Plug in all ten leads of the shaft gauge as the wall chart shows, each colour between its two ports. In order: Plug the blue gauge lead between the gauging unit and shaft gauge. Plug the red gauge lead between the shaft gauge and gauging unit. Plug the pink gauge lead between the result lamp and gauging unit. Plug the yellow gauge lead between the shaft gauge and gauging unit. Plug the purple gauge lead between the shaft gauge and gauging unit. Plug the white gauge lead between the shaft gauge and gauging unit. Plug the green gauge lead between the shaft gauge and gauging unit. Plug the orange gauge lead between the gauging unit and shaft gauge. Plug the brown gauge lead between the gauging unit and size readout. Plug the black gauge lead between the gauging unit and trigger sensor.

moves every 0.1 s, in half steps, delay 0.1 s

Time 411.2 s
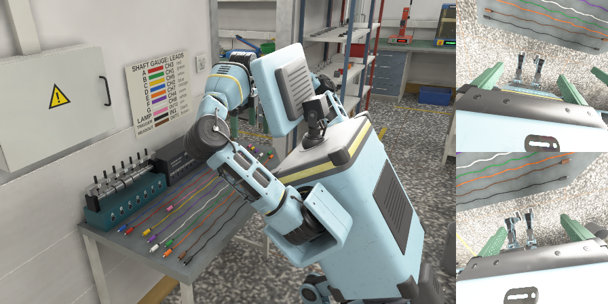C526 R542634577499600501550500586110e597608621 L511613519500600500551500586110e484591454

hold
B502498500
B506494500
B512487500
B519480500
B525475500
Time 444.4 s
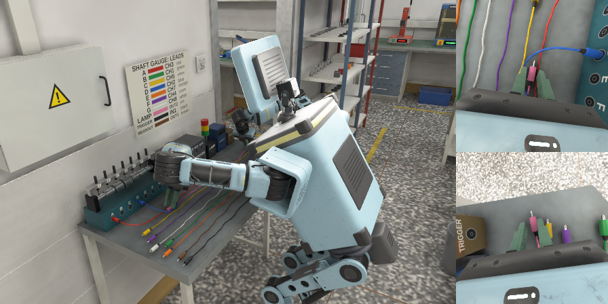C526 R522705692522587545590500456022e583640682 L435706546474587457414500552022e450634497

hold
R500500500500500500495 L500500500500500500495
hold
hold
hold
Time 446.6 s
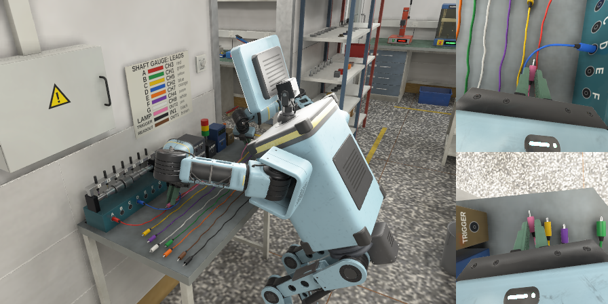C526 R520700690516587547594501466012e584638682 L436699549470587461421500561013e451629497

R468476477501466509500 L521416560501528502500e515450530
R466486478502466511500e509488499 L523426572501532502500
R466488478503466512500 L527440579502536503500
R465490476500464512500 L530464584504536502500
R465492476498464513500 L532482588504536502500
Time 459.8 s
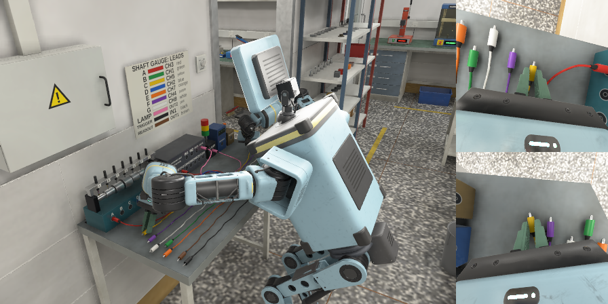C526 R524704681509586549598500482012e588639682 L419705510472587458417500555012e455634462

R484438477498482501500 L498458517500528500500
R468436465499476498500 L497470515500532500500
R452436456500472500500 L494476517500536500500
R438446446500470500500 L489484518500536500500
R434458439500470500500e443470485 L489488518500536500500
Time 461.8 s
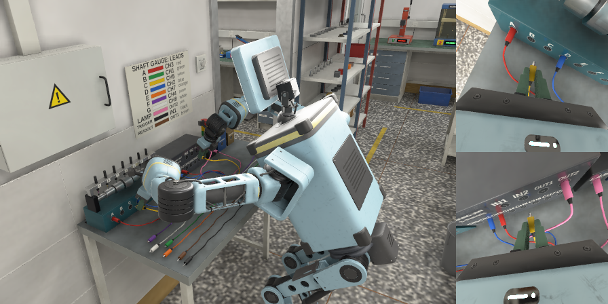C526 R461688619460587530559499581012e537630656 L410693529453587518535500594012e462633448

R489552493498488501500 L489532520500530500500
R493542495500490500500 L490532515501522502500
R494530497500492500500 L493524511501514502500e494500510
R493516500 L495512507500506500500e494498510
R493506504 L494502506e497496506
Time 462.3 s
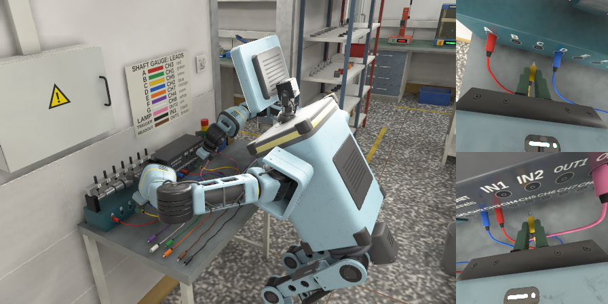C526 R458698618457587526551500586012e536636656 L408699533457586526551500586012e461635449

R495502503 L494502501
hold
hold
hold
R495500507 L492500507
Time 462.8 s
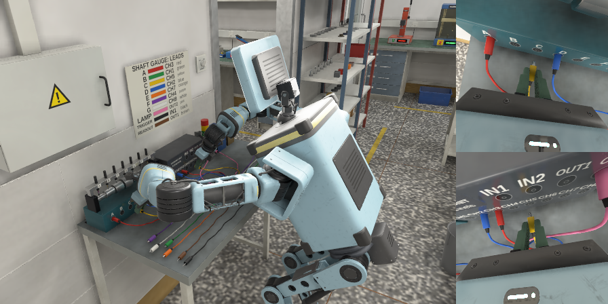C526 R458698619457587525552500586012e536636656 L407699533457586526551500586012e460635450

R489500513 L484498512
R486500515 L480498514
R487500510 L483498510
R488500507 L486498508
R488500507501500502500 L486500508
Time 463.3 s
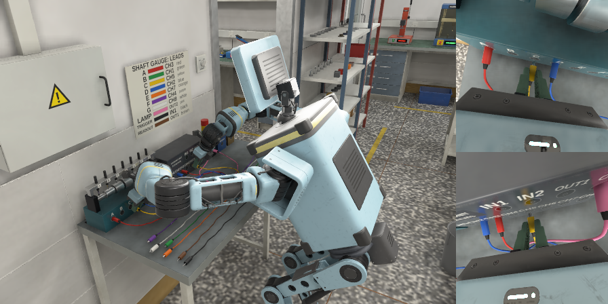C526 R454698622457587525552500586012e535637656 L403699536457587526551500586012e458634454

R485500511 L483500510501500502500
R480500514502500503500 L481500511
R475498517 L476498514502502503500
R473498518503500505500 L474498515503502505500
R473498518 L476498514
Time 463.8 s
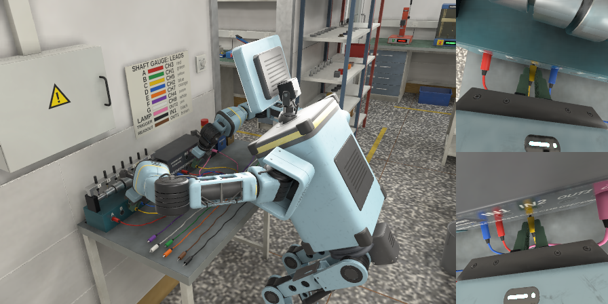C526 R453698623458587525551500586012e534637655 L400699538457587526552500586012e457634457

hold
hold
R487498510 L486498508
R492498507 L493498504502500503500
R498498501501502502500 L498498501501500502500
R503498498 L503498498
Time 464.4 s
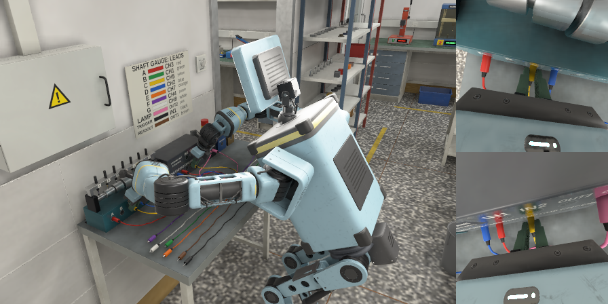C526 R452698623457587526551500586012e535637656 L400699538457587526552500586012e457634456

L503498498
L503498498500500500500
hold
hold
L502498499500500500500
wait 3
L502498499
hold
hold
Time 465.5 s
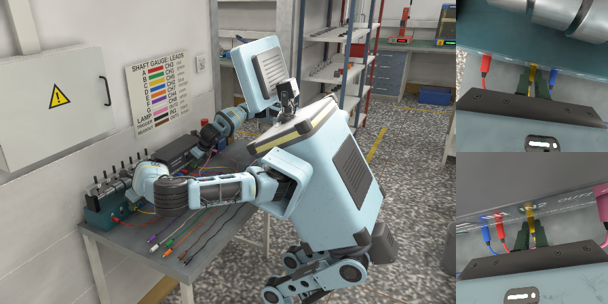C526 R452698623457586526552500585012e535637656 L400699538457586526552500585012e458635455

hold
R505498497500500500510 L502498499500500500510
hold
hold
hold
R500498500 L502500499
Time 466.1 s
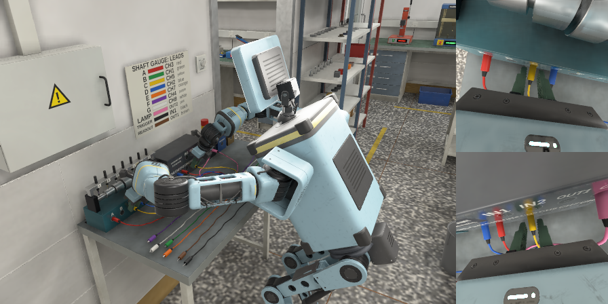C526 R453698622457586526552500585022e535637656 L401699538457586526552500585022e458634455

R505488497499504498500 L508488493500494500500
R516474495500508500500 L516474488500488500500
R530458496500516500500 L523464480500480500500
R542444505500524500500 L526464473500472500500
R554442522500530500500 L522472471500466500500
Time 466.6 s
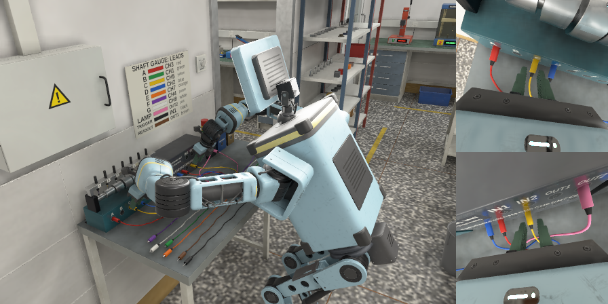C526 R459689622460586531561500579022e537632657 L405692533454586520539500592022e460632452

R563452540500532500500 L518484471500464500500
R564470551499534498500 L516490472500464500500
R565484552499536498500 L515494470499464498500
R564496551502534499500 L515496470499462498500e501488502
R564504551502534499500 L517498469498462501500
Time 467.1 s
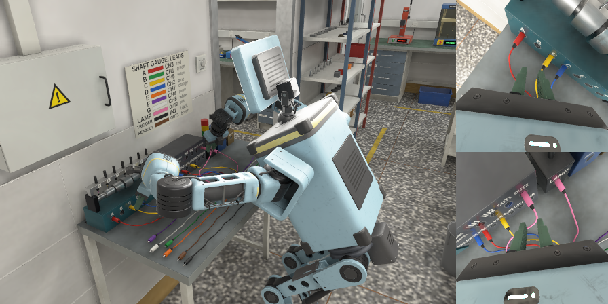C526 R477682634472587541583500556022e547627665 L410690525450587503505500600022e461631451

R562506552500536500500 L518498471498464501500
R562506552500536500500e539494524 L518502471500464500500
R564506551501534497500e542496524 L517502469500464500500
R564506551501534497500e542504524 L517504469500462500500
R564508551500534500500e545510525 L518504471499462498500
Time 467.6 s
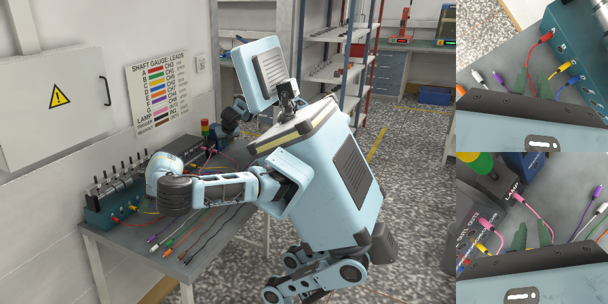C526 R494684648487587548596500526022e558627672 L414690517452586486471499596022e461630451

R564508551500534500500e549506525 L518504471499464498500
R566510550500536500500 L518504471500464500500
R565510548500536500500 L520506470500464500500
R563512549501534497500 L520506470500464500500
R565514548501534497500 L521506472500464500500
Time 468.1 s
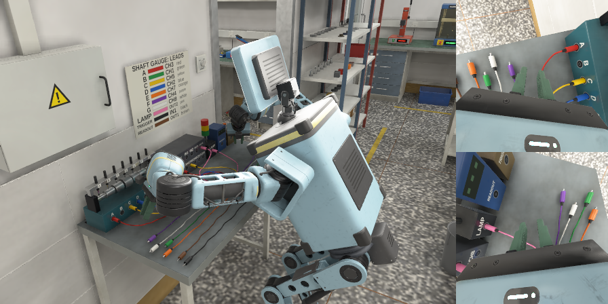C526 R511686662503587550600500494022e572630678 L420691509460587471441499580022e460631451

R565516548502534499500 L521506472500464500500
R565518548500534500500 L519504473500464500500
R561518545500534500500 L519504473499464498500e499498503
R555516540500530500500 L516504477497468499500e500496500
R539512528502520499500 L512504481498478501500e502498499
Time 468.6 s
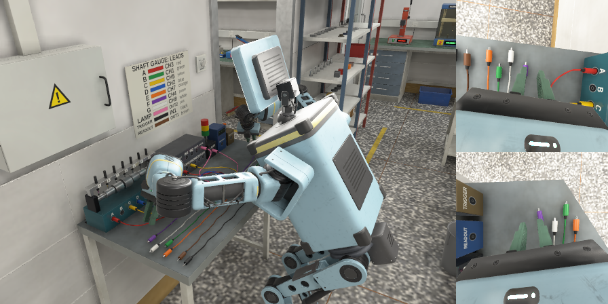C526 R528691674518587546593500464022e587635682 L425692502472587459418500557022e460631451

R523508516502512499500e520498502 L507502489500486500500
R508504507500506500500e507496500 L504504495
R501506502 L500508500500498500500
L500508500
R500504500 L500504500
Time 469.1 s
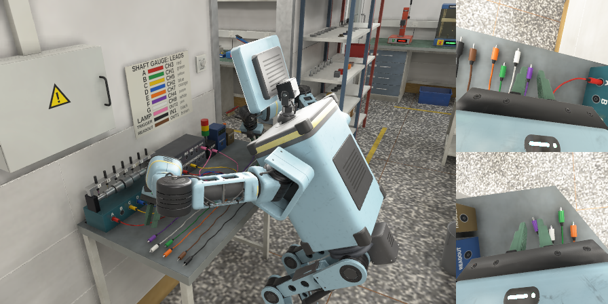C526 R531693676521587545591500458022e589635682 L426694500474587457414500551022e460631451

hold
hold
hold
R500508500500496500500 L500510500
R501518497500490500500 L499522498
R501532495500484500500 L499536498
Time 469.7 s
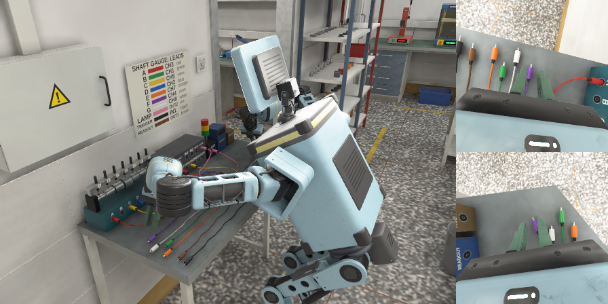C526 R531694676520587546592500460022e589636682 L426696500474587457414500551022e460632451

R500542493500482500500 L500544500
R500544496500486500500 L500542500
R502538499500492500500 L500534500
R502530499 L500526500
R502522499 L502520499
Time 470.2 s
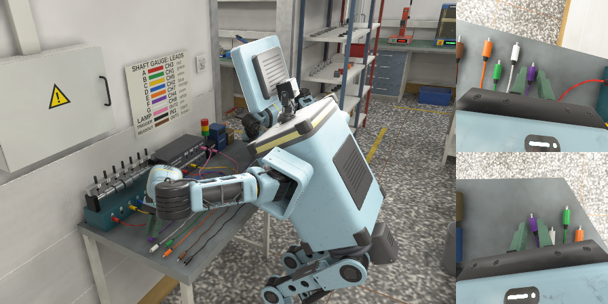C526 R531704675514587548596500471022e590640683 L426706500474586457414500551022e459636452

R500512500 L500512500
L500504500
hold
R500500500500500500478 L500498500500500500478
hold
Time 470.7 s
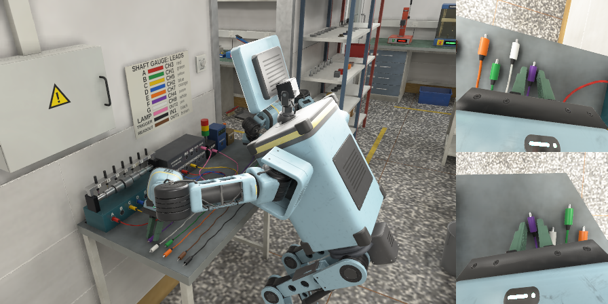C526 R531707675514587548596500471021e589641683 L426708500474587457414500551021e459636452

L500500500
hold
hold
hold
R498488497500496500500 L502486503500504500500
R493472492500490500500 L503470510500510500500
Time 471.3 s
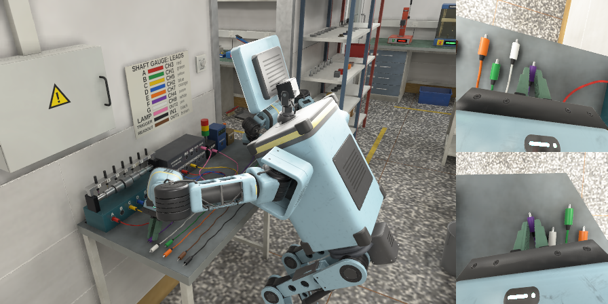C526 R531706674514587548596500473012e590641683 L426707500474587457415500552012e459636452

R482450485500482500500e496474498 L500456521500520500500e502492499
R469438479500476500500e490464494 L496450528500530500500e503480501
R445440477500470500500 L488460535500534500500e501474506
R425450474500466500500 L484474540500536500500
R413456470500464500500 L479480543500538500500
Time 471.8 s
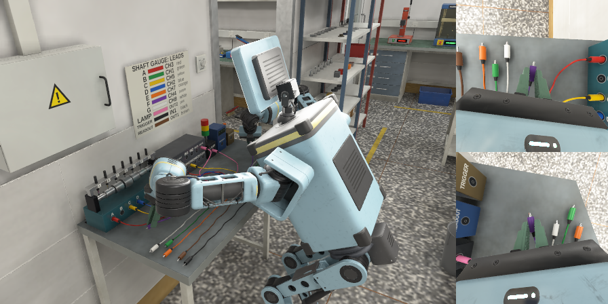C526 R518690668500586550600500500012e583633681 L424696509462586467434500575012e459632453

R411462462500464500500 L477484544502538499500
R414470451498464501500 L481488546502538499500
R416476443498464501500e436478477 L484490548500538500500
R418484434500464500500e430480471 L490490550500538500500
R421488428500464500500e431486469 L492490551500536500500
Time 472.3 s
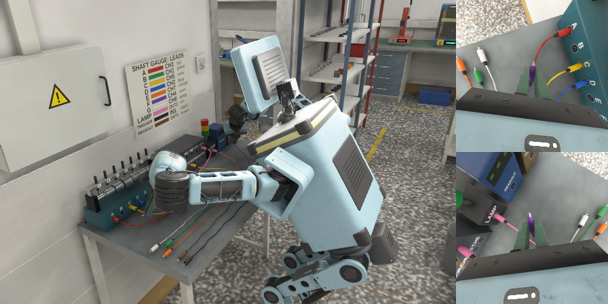C526 R497684655486587548596499530012e565628675 L419692521454587481462500592012e458629457

R423494424498464501500e433490465 L497492550500536500500
R425492423499464503500 L499492554503538501500
R429494421498466501500 L505494557503538501500
R428496419500466500500 L508494558500538500500
R427498418500466500500 L508496558500538500500
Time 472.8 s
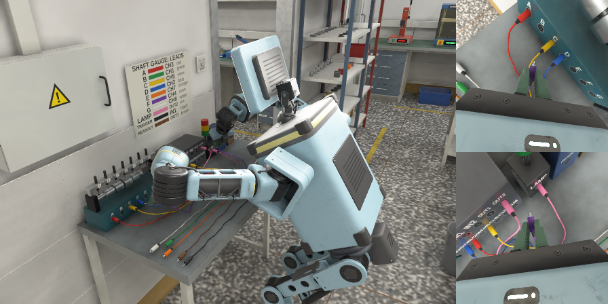C526 R477682634471587540581499559012e547626664 L420691536450587498496500600012e456628461

R428498419499466503500 L511496558500536500500
R431500422499468503500 L513496557500536500500
R435508429498468501500 L513496557500538500500e495492519
R449528444500472500500 L511502558502538499500e494496522
R465544465500480500500 L510508557502536499500e493500525
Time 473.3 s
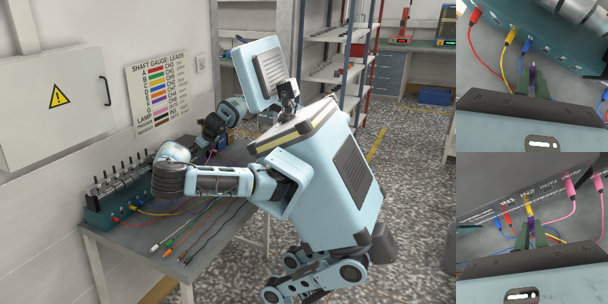C526 R459684615460587530560500580012e534629653 L423690552452587515531500595012e454627467

R477554481500486500500 L509524551500532500500
R485552490498488501500 L505534541500526500500
R490546494499492503500 L502538527500520500500
R494534497500494500500 L498530517500512500500
R495518499 L497518511500506500500
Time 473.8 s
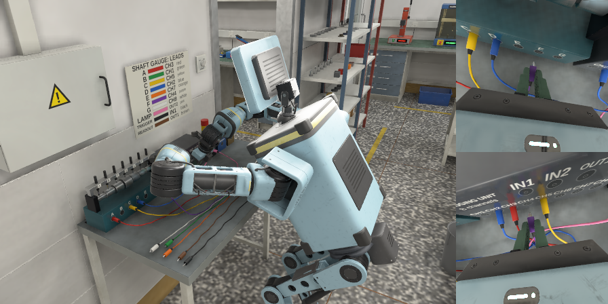C526 R455697611457587526552500586012e531636651 L424698561457587525551500586012e452631473

R495506503 L494506506
R495500503
L497500502
R498500501 L498500501
hold
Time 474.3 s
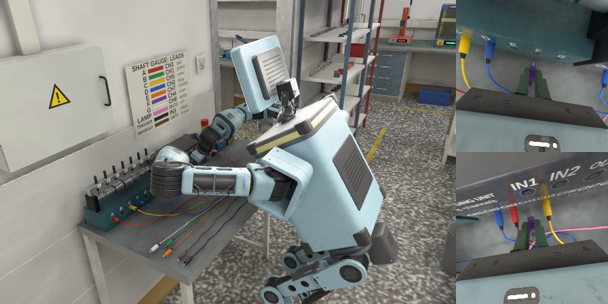C526 R453697612458587526551500586012e530637651 L423699562457587526552500586012e452631474

hold
hold
R496502505 L493502504
R490504510 L489502509
R487504510 L487502510
R489502509 L487500510
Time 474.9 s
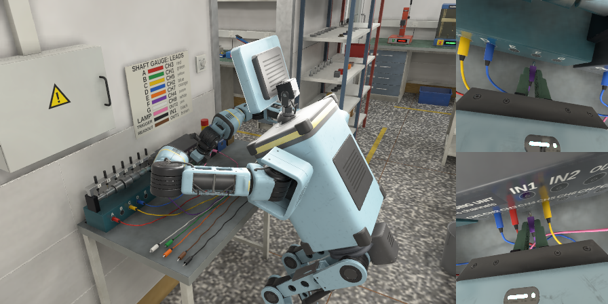C526 R452698614458587526552500586012e530637651 L421699564457587526551500586012e452631475

R488500507501500502500 L488500507
R486500508 L486500508501500502500
R484500509501500502500 L484500509
R482498513502500503500 L481498511502500503500
R476500519 L478498513
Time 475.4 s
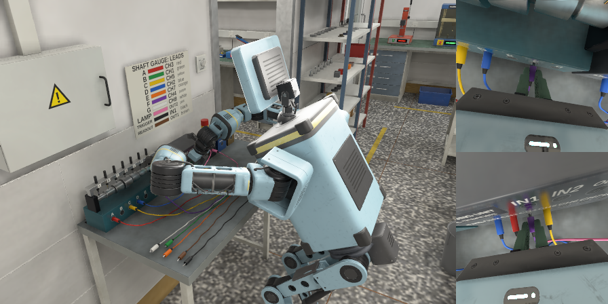C526 R449698615457587526551500586012e530638650 L419699565457587526552500586012e451632477

R474500520 L476498514
hold
R481500516 L482498508503500505500
hold
hold
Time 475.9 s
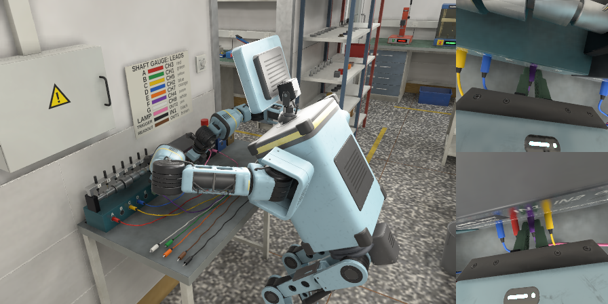C526 R448698616458587526551500586012e529638649 L418699566457587525552500586012e451632478

R488500512 L487498505
R494500506 L492498502504500502500
R499500503501502502500 L498498501503500501500
R504500500 L503498498500500500500
R504500500500500500500 L503498498
hold
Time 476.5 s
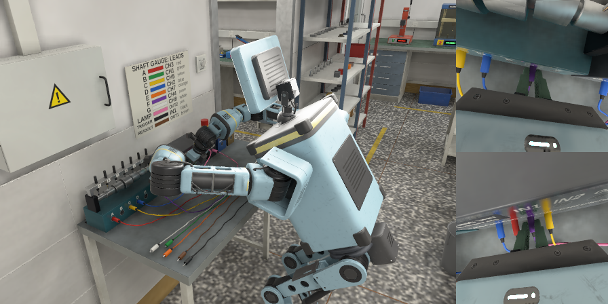C526 R448698616457586526552500586012e530638650 L418699566457587526552500585012e451632477

hold
R502498499500500500500 L502498499 B500500500
hold
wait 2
R502498499500500500510 L502498499500500500510
hold
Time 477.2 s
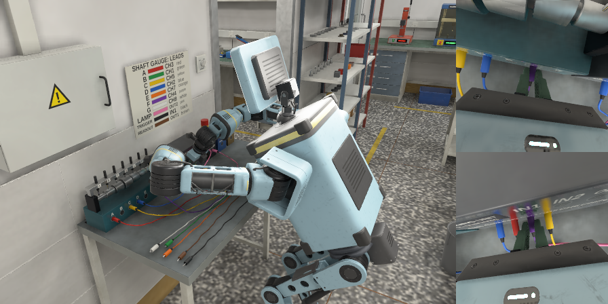C526 R448698616457586526551500586013e530638650 L418699566457587526552500585021e451632477

hold
hold
R502498499500502500500 L502498499500498500500
R511486496500506500500 L509486492500494500500
R524470493500512500500 L518472483500488500500
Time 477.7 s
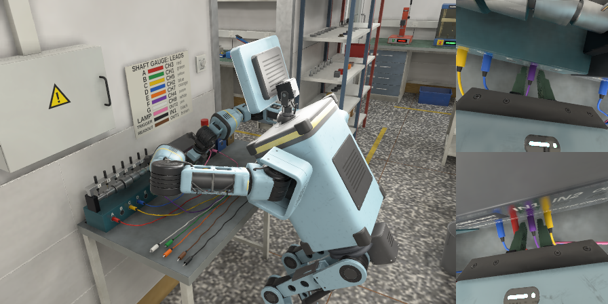C526 R449697615457586527553500585022e530637650 L419698565457587525550500586022e451631477

R538450498499522498500 L521460469500478500500
R550440510499528498500 L520460456500470500500
R561442529500534500500 L514470445500466500500
R569454543500536500500 L508482438500464500500
R571474547502536499500 L506490434500464500500
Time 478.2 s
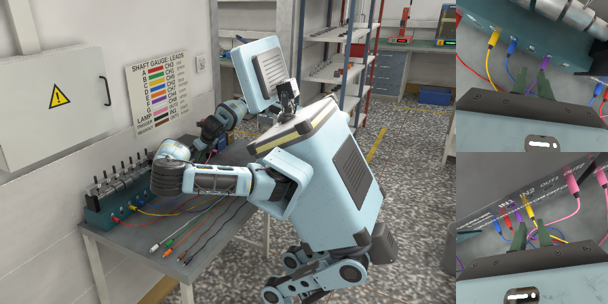C526 R466682621467586538575501566022e536629655 L423689551451586512522499598022e454628469

R571492547502538499500 L506496434499462498500
R571502547499538498500 L504500435499462498500e510492473
R571506547499538498500 L504500435498464501500e510496473
R573506546502536499500 L508500435498464501500e511500471
R575506545502536499500 L508500435500464500500
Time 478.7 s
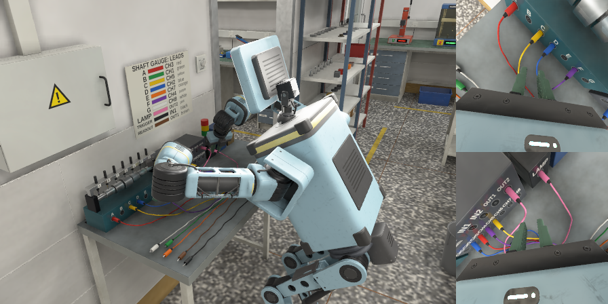C526 R483683632480586546592500539022e545628663 L424689535450586496491500600022e456627461

R573506546499538498500e542492529 L507500436500464500500
R573506546499538498500e545482525 L506502434499464498500
R572506544502536499500e545476522 L507504436499464498500
R572508544502536499500e547478521 L508504435500462500500
R572508544500538500500e551488524 L508502435498462501500
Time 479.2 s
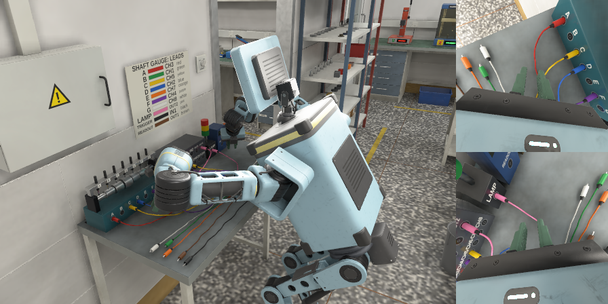C526 R505685646499586550600500502022e558623670 L426689515455587478454499589022e460629453

R574510543499538498500 L508504435498464501500
R573512541499536498500 L509504437500464500500
R573514541502536499500 L508506435500464500500
R574516543502536499500 L508508435499464498500
R571518542500536500500 L509510437499464498500
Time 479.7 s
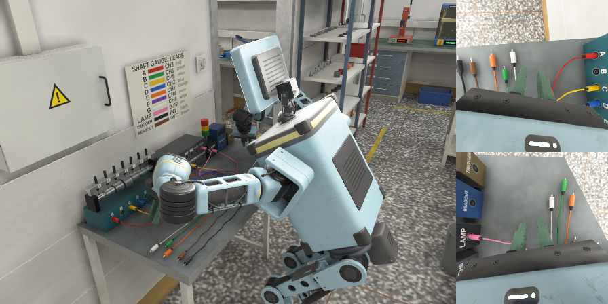C526 R523688656514587548596500471022e573627678 L428691499465587465430500571022e464633444

R567518540500536500500 L510510441500466500500
R559516533501530497500e552510514 L509508448498470501500
R544512523501522497500 L507506464498478501500
R524508514500512500500 L502504480500488500500
R510508506 L499506491500494500500
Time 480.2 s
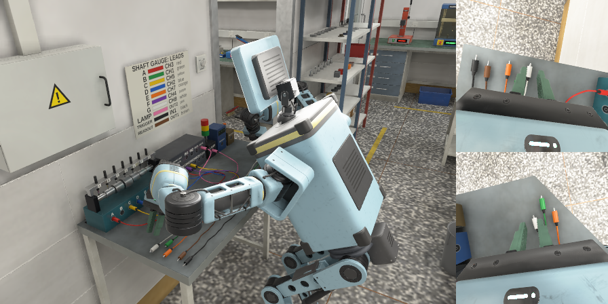C526 R537692663525587543586500449022e585630681 L430693487474587458415500552022e468636438

R501506502 L499506498
R500504500 L500506500
R500504500
hold
hold
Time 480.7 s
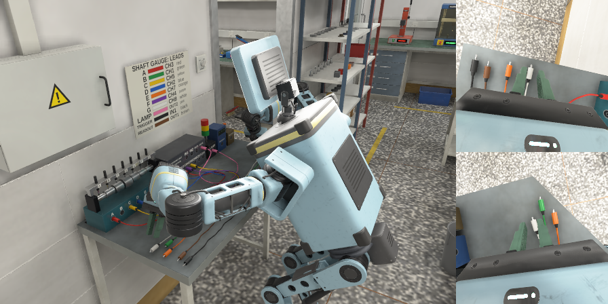C526 R537693663525587543586500449022e586631681 L430694487474587457414500552022e468637438

hold
R500508500500498500500 L500512500
R499520498500492500500 L500524500
R499536498500488500500 L499536498
R498544497500486500500 L499544498
R501542497500488500500 L500544500
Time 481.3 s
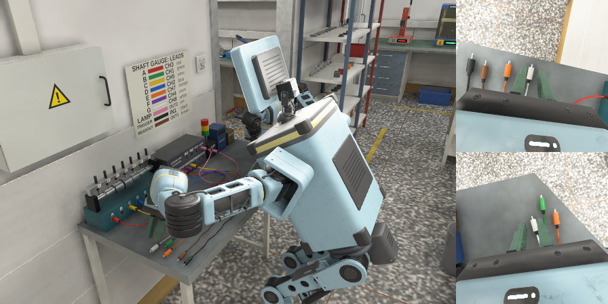C526 R537699663523587544589500455022e585634681 L430700487474587457414500552022e468639438

R500536500 L500534500e495504507
R500528500 L500526500e496500505
R500520500 L500518500e498500504
R500512500 L500510500
L500504500
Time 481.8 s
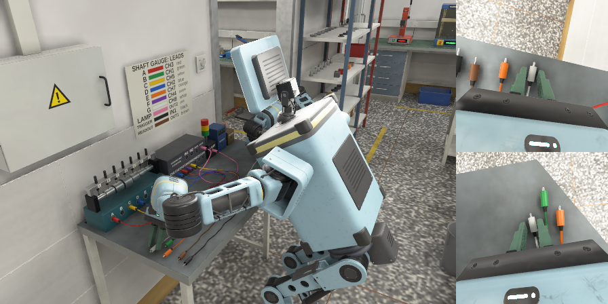C526 R536707663521587545591500458022e584637682 L430708487474587457414500552022e467639439

hold
R500498500500500500478 L500500500500500500478
hold
R500500500
hold
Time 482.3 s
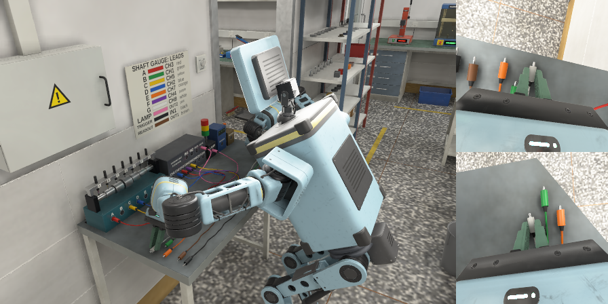C526 R536707663521587545591500458012e584637682 L430708487474587457414500552012e467639439

hold
hold
R498488497500496500500 L502488503500506500500
R493472492500490500500 L502474508500510500500
R485456490500480500500e501472497 L501458518500518500500
R474452492501474502500 L497452527500526500500
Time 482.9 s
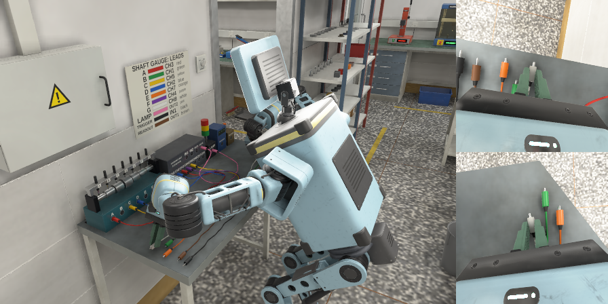C526 R535701662517587547594500466012e584634681 L431703489471587460419500558012e467638439

R461462497500470504500 L486458540500530500500
R453476502500466504500 L478472550499532498500
R447486508501464506500 L472482556500534500500
R445488509501464506500 L472488556500536500500
R444490507500464507500 L474490555500536500500e486482527
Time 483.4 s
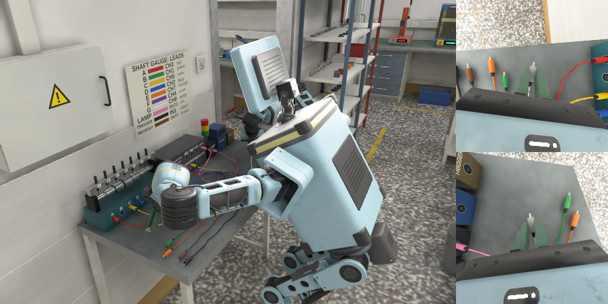C526 R522695663498586550600504496013e583631681 L425695502460587470440500580012e464635444

R445490504499466510500 L477488560500534500500
R447492501499466510500e502494499 L483488563500534500500
R446492499499466510500 L489490564503534501500
R446494494497466511500 L494494566503534501500
R449494488495466512500 L498496568500536500500
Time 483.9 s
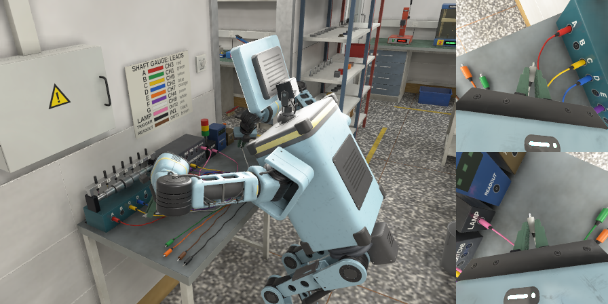C526 R506692662473586543594514531013e583630681 L421692521452587486472500596012e460630453

R450492485495466515500 L503494572500536500500
R449492484493468516500 L508494574500534500500
R450494478492468514500 L512494576500534500500
R451496475492468514500 L515494577502534499500
R452496473490470515500 L517496578502534499500
